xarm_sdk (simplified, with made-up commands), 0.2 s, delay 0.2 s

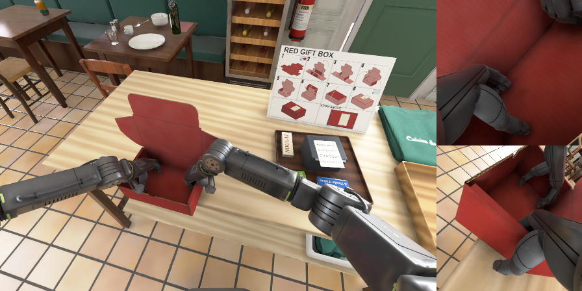R 449 64 803, -5 -16 -99, 27 95 -17, 26, tips 13 10 104, 17 49 105, 3 49 105, -10 50 102, -23 61 92. L 494 234 794, 2 0 -100, -92 40 -2, 67, tips 12 1 105, 17 -78 105, 4 -79 105, -10 -79 102, -23 -80 90. Base. Head 0 50. Camera 122 -2 1418, 64 0 -77, 0 -100 0
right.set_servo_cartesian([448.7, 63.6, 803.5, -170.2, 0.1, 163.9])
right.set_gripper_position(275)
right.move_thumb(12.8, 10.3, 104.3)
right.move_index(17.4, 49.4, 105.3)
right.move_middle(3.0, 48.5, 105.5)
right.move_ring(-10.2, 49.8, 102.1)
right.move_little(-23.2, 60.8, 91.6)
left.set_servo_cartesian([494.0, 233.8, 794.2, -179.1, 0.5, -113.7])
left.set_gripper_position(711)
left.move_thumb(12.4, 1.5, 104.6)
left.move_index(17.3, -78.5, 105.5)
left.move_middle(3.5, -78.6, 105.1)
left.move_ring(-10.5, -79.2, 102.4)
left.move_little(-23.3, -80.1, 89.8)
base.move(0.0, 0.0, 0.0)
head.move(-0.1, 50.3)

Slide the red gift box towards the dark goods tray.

right.set_servo_cartesian([450.6, 65.4, 799.6, -170.0, -0.2, 164.0])
right.set_gripper_position(188)
right.move_thumb(12.9, 16.2, 104.3)
right.move_index(17.4, 43.2, 105.4)
right.move_middle(2.9, 44.6, 105.0)
right.move_ring(-10.2, 40.9, 102.2)
right.move_little(-23.2, 51.8, 91.6)
left.set_servo_cartesian([494.5, 234.3, 778.2, -177.9, 0.2, -113.5])
left.set_gripper_position(552)
left.move_thumb(19.4, -21.5, 104.7)
left.move_index(17.2, -78.4, 105.5)
left.move_middle(4.4, -73.3, 105.4)
left.move_ring(-10.5, -79.3, 102.3)
left.move_little(-23.1, -79.5, 90.2)
base.move(0.0, 0.1, 0.0)
